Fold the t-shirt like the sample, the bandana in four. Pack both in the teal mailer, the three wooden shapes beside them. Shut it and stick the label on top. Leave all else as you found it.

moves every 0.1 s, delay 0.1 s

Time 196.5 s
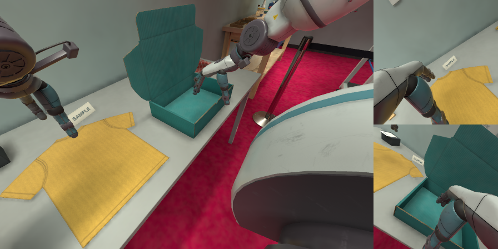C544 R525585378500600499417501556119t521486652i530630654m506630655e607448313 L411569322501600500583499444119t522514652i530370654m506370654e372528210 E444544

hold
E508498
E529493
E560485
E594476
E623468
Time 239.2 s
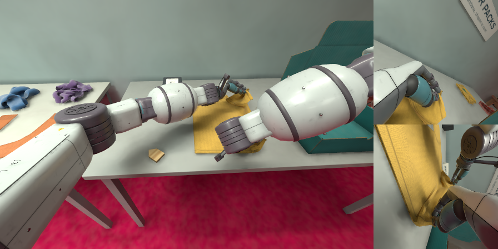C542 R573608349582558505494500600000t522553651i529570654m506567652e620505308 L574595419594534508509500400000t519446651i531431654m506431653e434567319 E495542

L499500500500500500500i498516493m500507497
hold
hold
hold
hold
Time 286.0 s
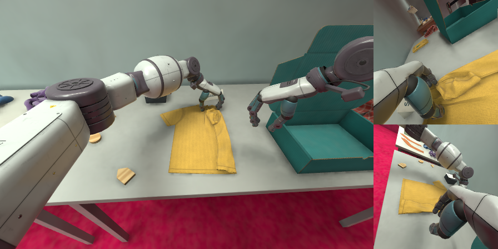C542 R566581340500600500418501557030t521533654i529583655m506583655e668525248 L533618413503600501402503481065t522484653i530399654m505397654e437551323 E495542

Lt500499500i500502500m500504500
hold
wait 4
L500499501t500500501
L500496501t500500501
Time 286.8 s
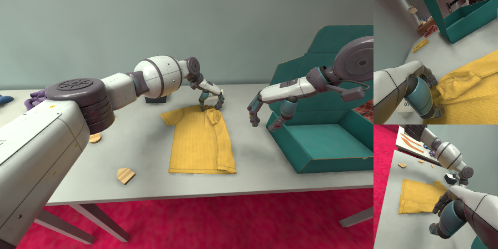C542 R566581340500600500418501557030t521533654i529583655m506583655e668526248 L533618413503600501402503481063t521484653i530400654m506401654e437551323 E495542

L500493500t500503500i500497500m500497500
L500490500t500501499i500499500m500498500
L500488500t500505499i500495500m500495500
L501487499t500501500i500499501m500498501
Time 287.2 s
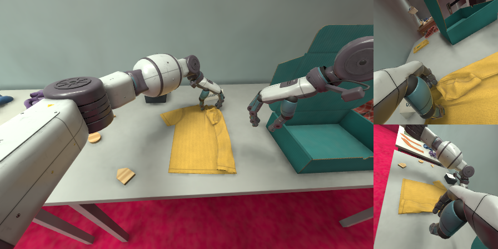C542 R566581340500600499418501557030t521533654i529583655m506583655e668525248 L533615413503600501402503480066t521485653i530399654m505399654e436550323 E495542

L502488498t500505500i500495500m500495500
L503489496499500501500t500501500i500499500m500499500
L503491495
L504492493t500497500i500502500m500502500
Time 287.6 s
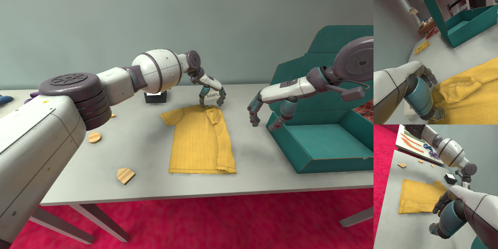C542 R566581340500600499418501557030t521533654i529583655m506583655e668525248 L533610412503600500402503480073t521489653i530395654m505395654e436547323 E495542

L504493492500500501500t500495500i500505500m500505500
L505493492t500493500i500504500m500502500
L505495492500500501500t500499500i500501500e499491502
L506497490499500501500t500498500i500503500m500503500
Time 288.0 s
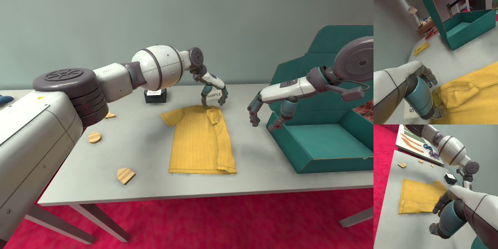C542 R566581340500600499418501557030t521533654i529583655m506583655e668526248 L535607409501600500402502480064t521483653i530399654m505398654e434544323 E495542

L506498490t500496500i500505500m500505500
L505499490t500494500i500507500m500506500
L504500490t500492500m500505500
L505500489t500496500i500505500m500506500
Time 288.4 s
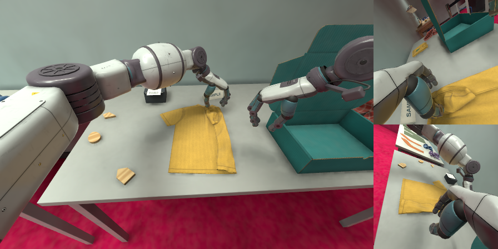C542 R566581340500600499418501557030t521533654i529583655m506583655e668525248 L537606405501600500402500480055t521479653i530405655m505403654e432542323 E495542

L506500489t500497500i500505500
L506500489t500496500i500506500m500506500
L505501490t500493500i500505500m500505500
L505501490t500496500i500505500m500506500
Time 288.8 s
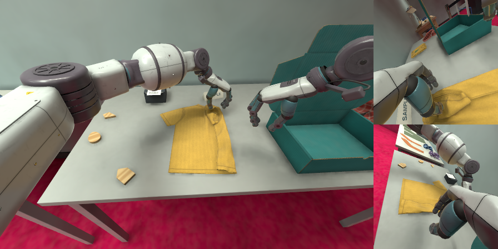C542 R566581340500600499418501557030t521533654i529583655m506583655e668525248 L539606401501600500402500480046t521475653i530410655m506409654e431542323 E495542

L505501490t500494500i500505500m500505500e496495499
L504501490t500493500i500506500m500506500
L503504493t500490500m500505500
L502508496t500491500i500505500m500505500
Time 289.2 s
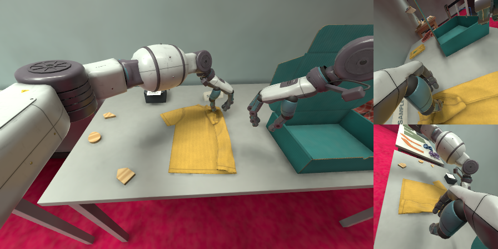C542 R566581340500600499418501557030t521533654i529583655m506583655e668525248 L541607396501600500402500480032t522468653i530416655m506416654e429541322 E495542

L501512499t500497500i500505500m500505500
L500512500t500497500i500505500m500505500
L500512500i500502500m500501500
L500511500t500491498i500505499m500502499
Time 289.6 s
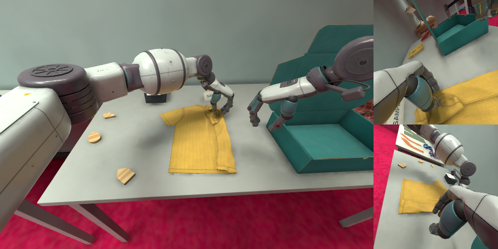C542 R566581340500600499418501557030t521533654i529583655m506583655e668525248 L542611395501600500402500480018t522461653i530422655m506422654e429543322 E495542

L500509500t499500500i500501500m500501500
L500506500t500497499i500503499
L500503500t501493498i500505498m500503499
Lt500502500i500499500m501500500
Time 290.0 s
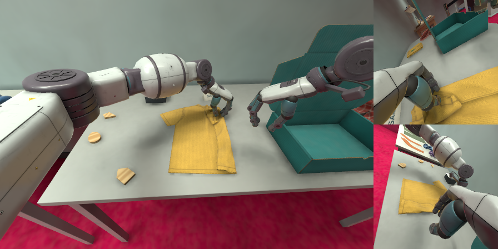C542 R566581340500600499418501557030t521533654i529583655m506583655e668525248 L542615395501600500402501480012t521457652i530426654m506424654e430546322 E495542

Lt500501500i500500501m500501500
Lt500499500i500501500m500501500
Lt500494499i500504499
Lm500502499
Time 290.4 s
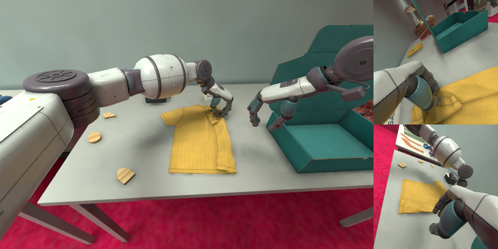C542 R566581340500600500418501557030t521533654i529583655m506583655e668525248 L542615395501600500402501480008t522455652i530428654m506425654e430546322 E495542

Lt500498500
Lt499508502i500496502m500499501
hold
Li500496501
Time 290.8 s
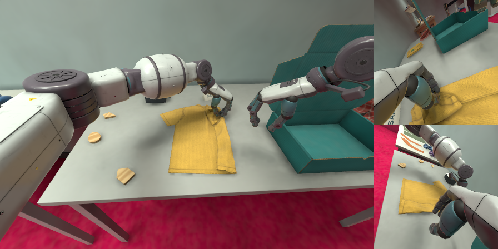C542 R566581340500600499418501557030t521533654i529583655m506583655e668525248 L542615395501600500402501480007t521454652i530428654m506426654e430546322 E495542

hold
hold
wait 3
L499500500m500499500
L498500499t500502500i500498500m500498500
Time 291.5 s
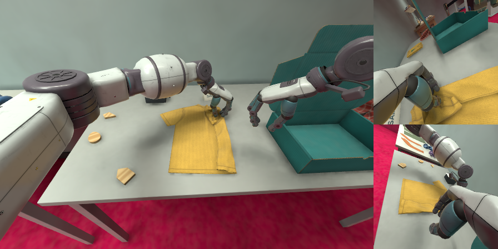C542 R566581340500600499418501557030t521533654i529583655m506583655e668525248 L542615395501600500402501480013t521459653i530425654m506425655e429546322 E495542

L497500499t500505500i500495500m500495500
L497500499t500502500i500498500m500499500
L497500500t501504500i500496500m500496500
L497500499t501501500i500499500m500499500
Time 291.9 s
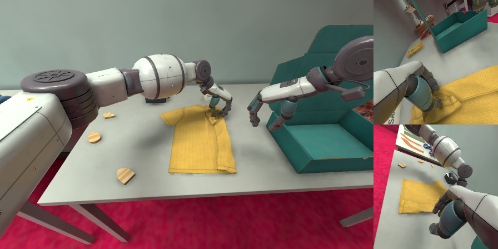C542 R566581340500600499418501557030t521533654i529583655m506583655e668525248 L541615395501600500402501480020t521462653i530422654m506422655e428546322 E495542

L497500499t500505500i500495500m500495500
L497500499t500501500i500499500m500499500
L497500500t500505500i500496500m500496500
L497500500t500501500i500499500m500499500
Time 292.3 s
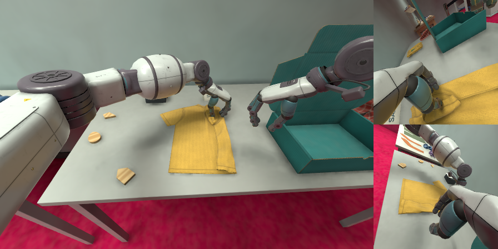C542 R566581340500600499418501557030t521533654i529583655m506583655e668525248 L539615395501600500402501480026t521465653i530419654m506419655e427546322 E495542

L497500500t500505500i500496500m500495500
L497500499t500501500i500499500m500499500
L497500499t500505500i500496500m500496500
L497500499t500501500i500499500m500499500
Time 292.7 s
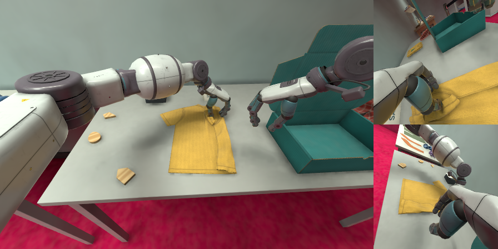C542 R566581340500600499418501557030t521533654i529583655m506583655e668525248 L538615395501600500402501480033t521469653i530416654m506415655e426546321 E495542

L497500500t500505500i500496500m500496500
L497500500t500501500i500499500m500499500
L498500499t500504500i500496500m500496500
L498500499t500501500i500499500m500499500
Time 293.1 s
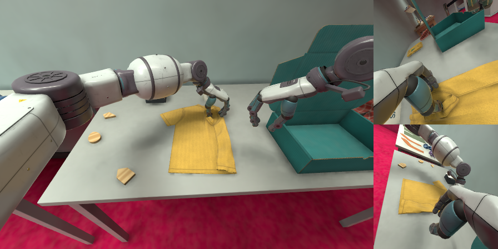C542 R566581340500600499418501557030t521533654i529583655m506583655e668525248 L537615395501600500402501480039t521472653i530412654m506412655e424546321 E495542

L497500499t500505500i500496500m500496500
L497500499t500502500i500499500m500499500
L497500499t501505500i500496500m500496500
L497500500t501501500i500499500m500499500
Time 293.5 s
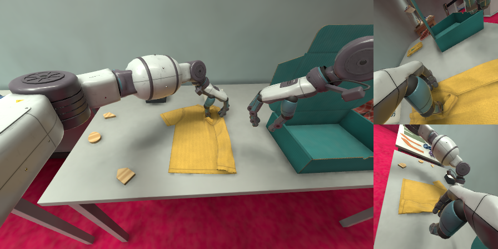C542 R566581340500600499418501557030t521533654i529583655m506583655e668525248 L536615394501600500402501480045t521475653i530409654m506409655e423546321 E495542

L497500500t500504500i500496500m500496500
L497500500t500501500i500499500m500499500
L496500500t500505500i500496500m500496500
L496500499t500501500i500499500m500499500
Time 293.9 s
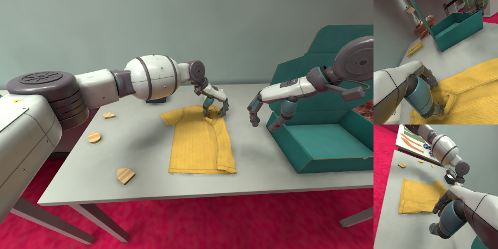C542 R566581340500600499418501557030t521533654i529583655m506583655e668525248 L535615394501600500402501480051t521477653i530406655m506406655e422546321 E495542

L497500499t500505500i500496500m500496500
L498500499t500501500i500499500m500499500
L498500499t500504500i500496500m500496500
L497501499t500501500i500499500m500499500
